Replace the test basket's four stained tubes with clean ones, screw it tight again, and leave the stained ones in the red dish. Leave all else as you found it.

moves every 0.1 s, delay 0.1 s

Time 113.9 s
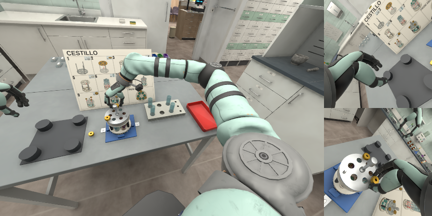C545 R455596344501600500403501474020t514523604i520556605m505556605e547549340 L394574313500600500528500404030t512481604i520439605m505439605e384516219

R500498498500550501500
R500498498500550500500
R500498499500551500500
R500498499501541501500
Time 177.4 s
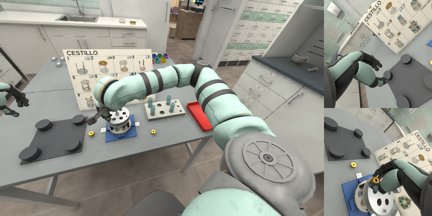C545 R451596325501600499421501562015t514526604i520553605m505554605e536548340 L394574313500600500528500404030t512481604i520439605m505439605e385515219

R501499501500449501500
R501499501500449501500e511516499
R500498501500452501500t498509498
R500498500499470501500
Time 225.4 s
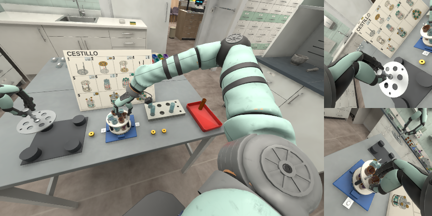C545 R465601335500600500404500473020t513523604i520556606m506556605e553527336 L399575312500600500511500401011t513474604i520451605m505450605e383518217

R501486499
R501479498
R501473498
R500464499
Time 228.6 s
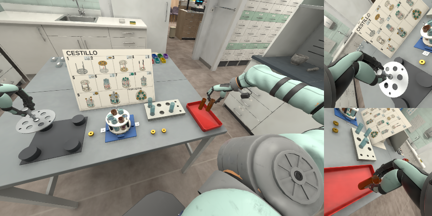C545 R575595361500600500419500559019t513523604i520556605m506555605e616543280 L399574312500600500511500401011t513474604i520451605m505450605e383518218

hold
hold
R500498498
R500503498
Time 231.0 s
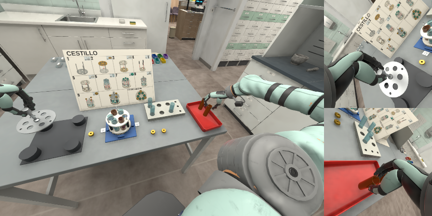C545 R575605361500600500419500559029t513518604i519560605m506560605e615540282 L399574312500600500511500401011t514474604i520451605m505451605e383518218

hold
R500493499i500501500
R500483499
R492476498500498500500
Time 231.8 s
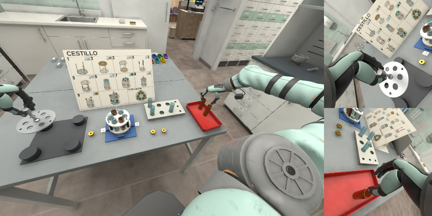C545 R566596361500600500414500552035t512515604i520563605m506563605e614537285 L399574312500600500511500401011t514474604i520451605m505451605e383518218

R447499498500486501500
R446498497500486501500
R446497497500486501500
R450499497500486501500
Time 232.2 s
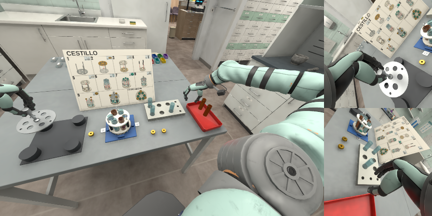C545 R543595361500600500406500533035t512515604i520563605m506563605e608533299 L399574312500600500511500401011t514474604i520451605m505451605e383518218

R455503497500488500500
R468509498501491500500 Lt500490497i499505498
R485516498
R497518498
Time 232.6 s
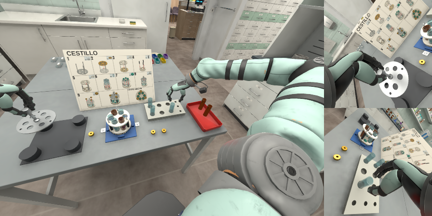C545 R524598361501600500401501515035t512515604i520563605m506563605e597529313 L399574312500600500511500401011t514474604i520450605m505451605e383518218

R501514498
R501508498
hold
R500499499
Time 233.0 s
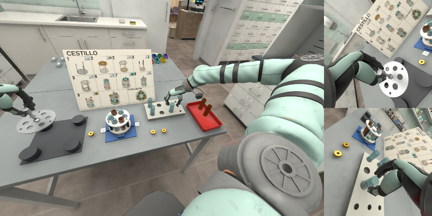C545 R523605360500600500401500515035t512515604i520563605m506563605e595529315 L399574312500600500511500401011t513474604i520450605m505450605e383518217

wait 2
R500498498
Rt500503500i500498500m500497500
Rt500505500i500496500m500495500
R500498499t500505500i500496500m500495500
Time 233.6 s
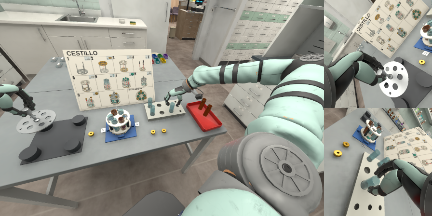C545 R523605360500600500401500515032t513517604i520562605m506562605e595529315 L399574312500600500511500401011t513474604i520450605m505450605e383518217

Rt500504500i500496500m500495500
Rt500504500i500496500m500495500
Rt500504500i500496500m500495500
Rt500504500i500496500m500495500
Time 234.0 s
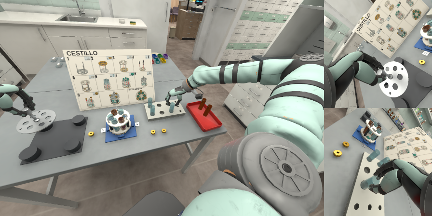C545 R523605361500600500401500515022t513522604i520557605m506556605e595529315 L399574312500600500511500401011t513474604i520450605m505450605e383518217

Rt500499500i500495500m499500500
Rt500504499i500499500m499498499
Rt501510497i500498499m500496498
Rt501513497i500498499m500495498
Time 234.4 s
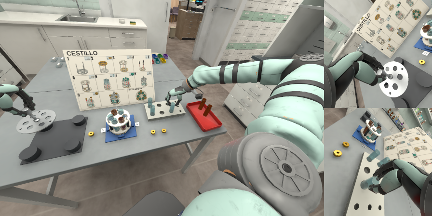C545 R523605361500600500401500515021t513521605i520555606m505554605e595529315 L399574312500600500511500401011t513474604i520450605m505450605e383518218

Rt501509498m500496498
Ri499496499m500495498
hold
hold
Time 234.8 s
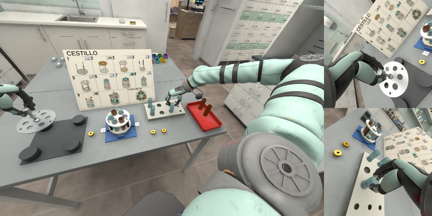C545 R523605361500600500401500515019t513523604i520556605m506554605e595529315 L399574312500600500511500401011t513474604i520450605m505450605e383518217

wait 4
Rt500509498i500495499
hold
Rt500510498
hold
hold
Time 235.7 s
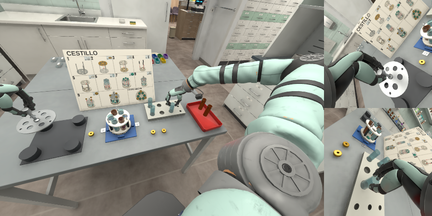C545 R523605361500600500401500515019t513523604i520555605m506554605e595529315 L399574312500600500511500401011t513474604i520450605m505450605e383518217

hold
hold
hold
R499498498
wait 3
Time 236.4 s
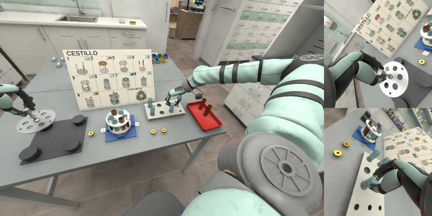C545 R523605360500600500401500515019t513523605i520555605m506554605e595529315 L399574312500600500511500401011t513474604i520450605m505450605e383518217

R500488498
R501477498
R500470499
R500465499
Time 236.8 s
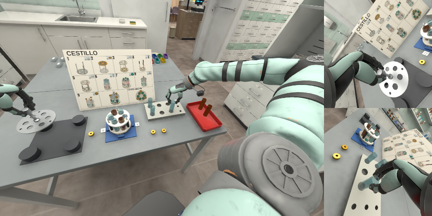C545 R523599360500600500401500515019t513523605i520555605m506554605e596529313 L399574312500600500511500401011t513474604i520450605m505450605e383518217

R500456499
R497451497t502511497i499494498m499494498
R484457491499497502500t502512497
R471468485499493504500
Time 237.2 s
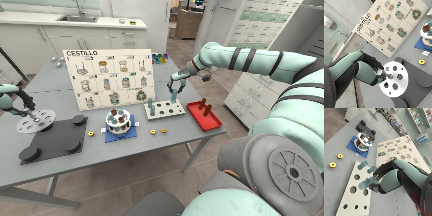C545 R521580360500600500401500514019t513523605i520555605m505554605e599528310 L399574312500600500511500401011t513474604i520450605m505450605e383518218

R460482480500490506500
R453494477499489507500
R451499476499489507500
R451500476500489507500e472492520
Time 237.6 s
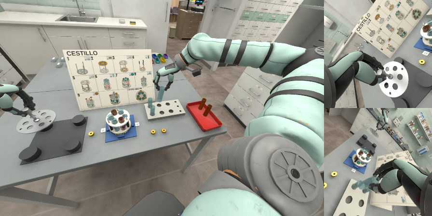C545 R503575352491600498400491499018t514523605i520555605m505554605e593525316 L399574312500600500511500401011t513474604i520450605m505450605e383518218

R451499475500489508500e469490519 Lt502490497
R452499475499489508500
R455500477499490507500
R459500479500491507500
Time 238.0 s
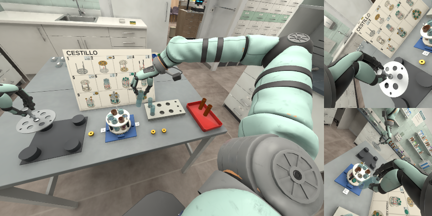C545 R481574342482598495403481483018t514523605i520555605m505554605e580522324 L399574312500600500511500401011t514474604i521450605m505451605e383518217

R468500484500493506500e476510515
R479499489500495504500t500512496e483513512
R490499494
Rt499510497m500496499
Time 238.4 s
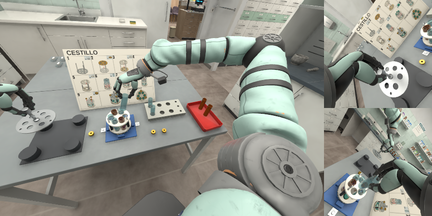C545 R469575336476597493407475474018t514523604i520555605m505554605e571524330 L399574312500600500511500401011t514474604i521450605m505451605e383518217

R500499498500500501500t499508498i499495499m501497499
hold
Rm500496499
hold
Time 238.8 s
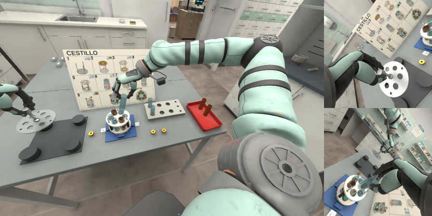C545 R468575336475597493407474474019t513523604i520555605m506554605e570525331 L399574312500600500511500401011t514474604i521450605m505451605e383518217

hold
R501507498
R501516498501500500500
R501519499 Lt500490497
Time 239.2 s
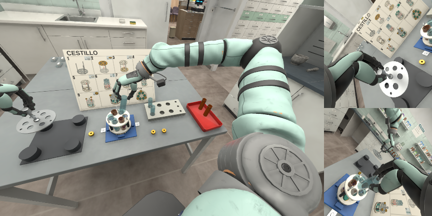C545 R468578336475597493407474474019t513523604i520555605m505554606e570525331 L399574312500600500511500401011t514474604i521450605m505451605e383518217

R500517499501500500500
R500512499
R501507499
R501503499
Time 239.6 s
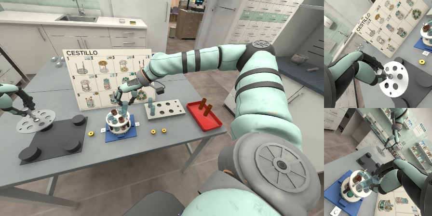C545 R468585336475597494407475474019t513523604i520555605m505554606e569528332 L399574312500600500511500401011t514474604i521450605m505450605e383518217

R501501498
R502499499
R504499500
R505499500
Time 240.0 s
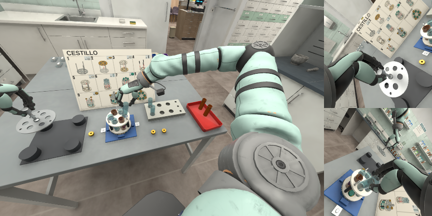C545 R469586336475597494407475474019t513523604i520555605m505554606e569529332 L399574312500600500511500401011t514474604i521450605m505450605e383518217

R504499499501500499500
R500498498501500496500
R496498497502500494500
R493498497503500491500
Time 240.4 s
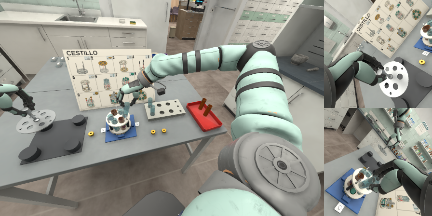C545 R469586336479598495406479473019t513523604i520555605m505554606e569528332 L399574312500600500511500401011t514474604i521450605m505450605e383518217

R492498497503500490500
R492499497503500490500t502508498e476484501
R493500496503500491500e478485500
R495500497503500493500e483493501
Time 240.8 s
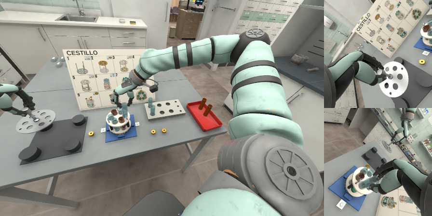C545 R467586336493600499404493473019t513523604i520555605m505554606e561523333 L399574312500600500511500401011t514474604i521450605m505450605e383518217

R496501497502500496500e487496501
Re492499501
hold
R501499499
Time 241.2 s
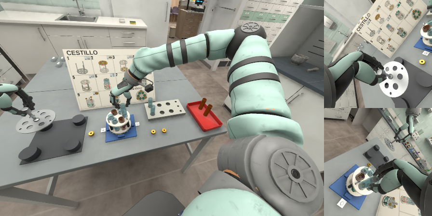C545 R465587335499600501404499473019t514523604i520555605m505554606e556520333 L399574312500600500511500401011t514474604i521450605m505450605e383517217

hold
hold
Rt499509498
R500504498
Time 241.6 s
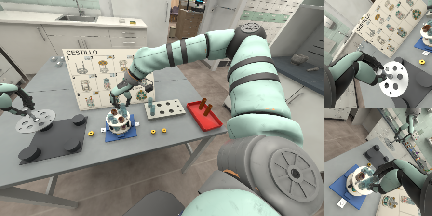C545 R465587335499600501404499473019t514523604i520555605m505554606e556520333 L399574312500600500511500401011t514474604i521450605m505450605e383517217

R501514498
R501520499
R500521499
R500516499
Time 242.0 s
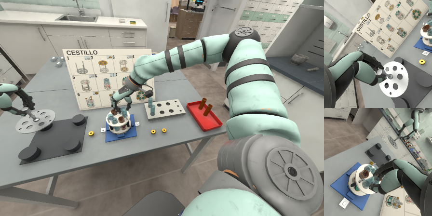C545 R465594335499600501404499473019t513523604i520555605m505554606e555523334 L399574312500600500511500401011t514474604i521450605m505450605e383518217

R501510499
R501506498
R501505498
R501503499
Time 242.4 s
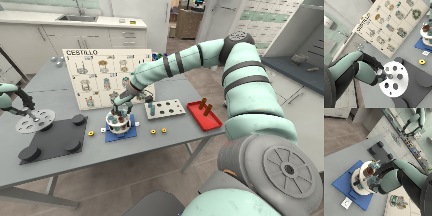C545 R465599335499600501404499473019t513523604i520555605m505554606e554525335 L399574312500600500511500401011t514474604i521450605m505450605e383518217

R500501499
R500499499
hold
hold
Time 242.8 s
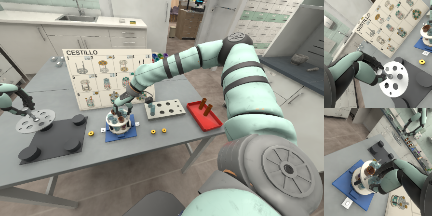C545 R465600335499600501404499473019t512523604i520555605m505554606e554526335 L399574312500600500511500401011t514474604i521450605m505450605e383518217

hold
Rt502509498
hold
R501499499
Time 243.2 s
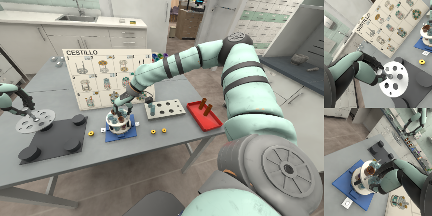C545 R465600335499600501404499473019t513523604i520555605m505554606e554526335 L399574312500600500511500401011t514474604i521450605m505450605e383517217

hold
R501498499
Lt499490497
hold
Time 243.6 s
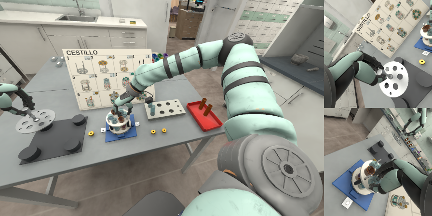C545 R465600335499600501404499473019t514523604i520555605m505554606e554526335 L399574312500600500511500401011t514474604i521450605m505450605e383518217

Rt500505499i499497499m500498499
Rt500501500i500499500m500499500
Rt500499500i500501500m500501500
Rt500499500i500502500m500502500
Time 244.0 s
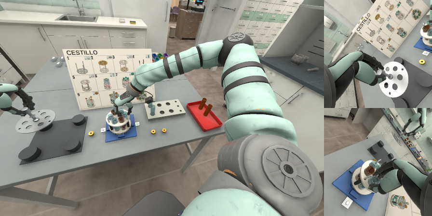C545 R465600335499600501404499473020t513522605i520556605m505554606e554526335 L399574312500600500511500401011t513474604i521450605m505450605e383518217

Rt500498500i500502500m500503500
Rt500497500i500503500m500503500
Rt500495500i500505500m500508500
Rm500506500
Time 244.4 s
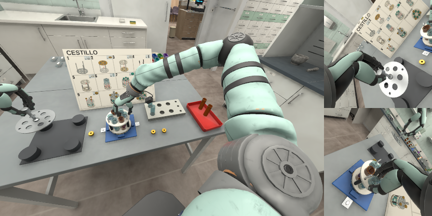C545 R465600335499600501404499473026t513519605i520559605m505558606e554526335 L399574312500600500511500401011t513474604i521450605m505450605e383518217

hold
Rm500500499
R501494499 Lt501490497
R501486499500500499500
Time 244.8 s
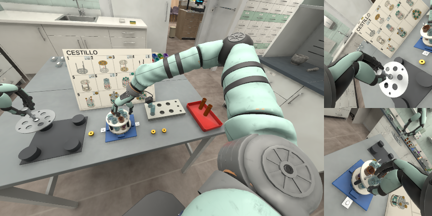C545 R465600335499600501404499473033t513516605i520562605m505562605e554526335 L399574312500600500511500401011t513474604i521450605m505450605e383518217

R499478499499502499500t499500500
R497473499499505499500e498485495
R495476500499511499500e495479493
R492486500500520500500
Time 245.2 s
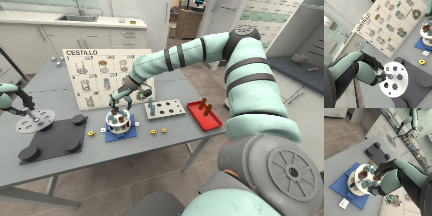C545 R464591335500600500402500478033t513516605i520562605m505562605e554522334 L399574312500600500511500401011t513474604i521450605m505450605e383518217

R490494500500526500500
R490497500500529500500e473467484
R489498501501529500500e473474486
R489498501501529500500e478490494
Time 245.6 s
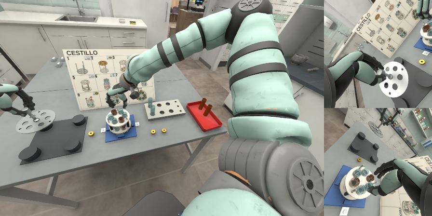C545 R460589336500600499402500518033t512516605i520562605m505562605e547508328 L399574312500600500511500401011t513474604i521450605m505450605e383517217

R489499501500530500500e483503502
R490500501501530501500e480505502 Lt502490497m499505498
R491504501501526501500
R492510500501519500500
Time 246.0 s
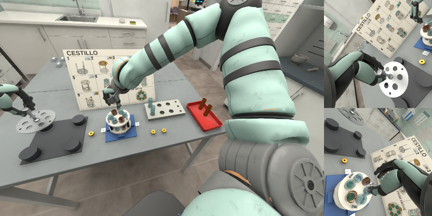C545 R455590337500600499419500558033t512516605i520562605m505562605e539506327 L399574312500600500511500401011t513474604i521450605m505450605e383518217

R494516500500512500500
R498519500
R501517499
R502514499
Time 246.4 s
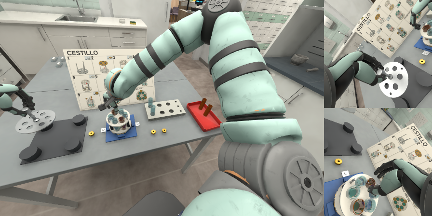C545 R453597338500600499428501570033t512516605i520562605m505562605e532509328 L399574312500600500511500401011t514474604i521450605m504451605e384518217

R501509499
hold
hold
hold
R501499499
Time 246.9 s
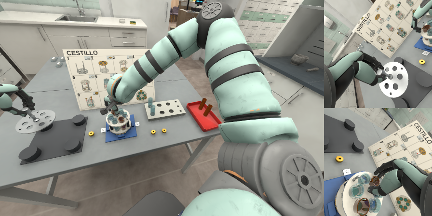C545 R453601338500600499428500570033t512516605i520562605m505562605e530513330 L399574312500600500511500401011t514474604i521450605m504451605e384518217

Rt500506500i500495500m500496500
hold
R502498499t500506500i500495500m500496500 Lm501503499
Rt500505500i500495500m500496500
Rt500505500i500495500m500496500
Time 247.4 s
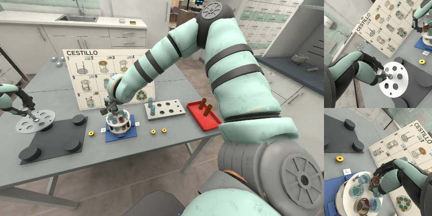C545 R453601338500600499428500570024t512521605i520558605m505558605e530513330 L399574312500600500511500401011t514474604i521450605m505451605e384518217

Rt500500499i500499500m500495500
Rt501504498i499498499m500499499
Rt501509498i499496499m500498499
Rt501510498
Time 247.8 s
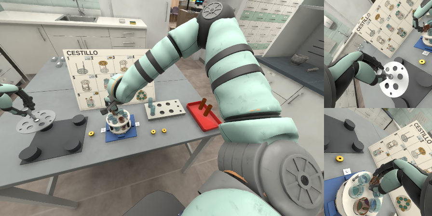C545 R453601338500600499428500570021t513522604i520555606m505556605e530513330 L399574312500600500511500401011t514474604i521450605m505450605e383518217

hold
Ri499495499m500496499 Lt500490498m499504498
hold
hold
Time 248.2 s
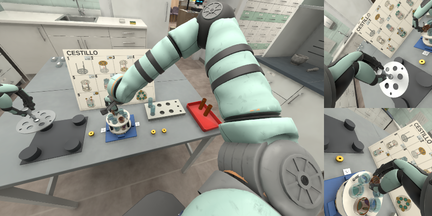C545 R453601338500600499428500570019t513524604i520555606m505556605e530513330 L399574312500600500511500401011t514474604i521450605m505450605e383518217

hold
hold
hold
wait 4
R501493499
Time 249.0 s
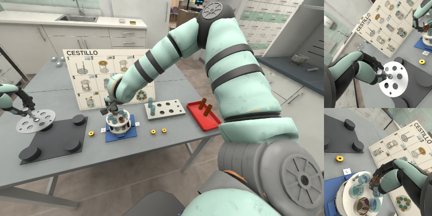C545 R453601338500600499428500570019t513524604i520555606m505556605e530513330 L399574312500600500511500401011t513473605i521450605m504450605e383518217

R501487499
R501480498
R501473499e503484491
R501465499
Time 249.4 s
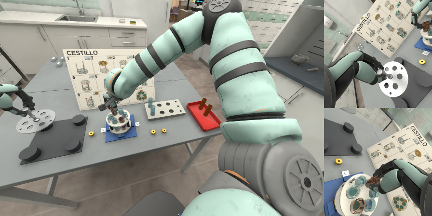C545 R453595338500600499428500570019t513524604i520555606m505556605e532510328 L399574312500600500511500401011t513473605i521450605m504450605e384518217

R502459499t499507498
R506458501
R513462503
R529477508
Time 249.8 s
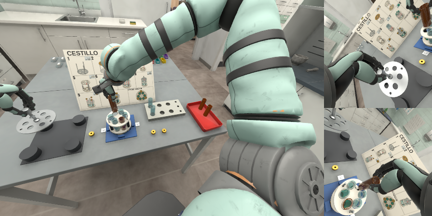C545 R455578339499600500428500570019t511523604i520555606m505556605e538501323 L399574312500600500511500401011t513473605i521450605m504450605e384518218

R544492513e547512506
R551499516t502508498e553519506
R553501516e555524503
R553501515e555527499
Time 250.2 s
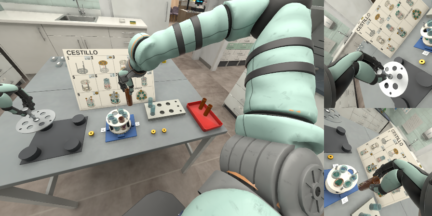C545 R473574344499600500428500570019t512523604i520555606m506556605e558503323 L399574312500600500511500401011t513473605i521450605m504450605e383518217

R552501515
R551501514 Lt499490496
R551501514
R551500515
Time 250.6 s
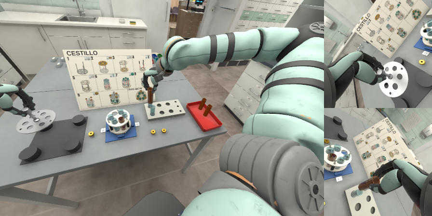C545 R496575351499600499428500569019t512523604i520555606m506556605e582516320 L399574312500600500511500401011t513473604i521450605m504450605e383518217

R552500516
R552500515
R552500515
R552500515
